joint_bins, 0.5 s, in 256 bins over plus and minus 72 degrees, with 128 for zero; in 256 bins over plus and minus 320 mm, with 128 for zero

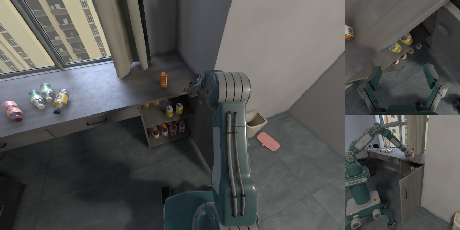R joints -2 45 87 -144 -8 -16, 725 41 432, 65 10 -75, -18 -94 -28, 65. Base. Head 0 50. Camera 20 155 1040, 64 0 -77, 0 -100 0

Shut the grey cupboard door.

156 130 119 120 79 143 200 128 128 128 128 128
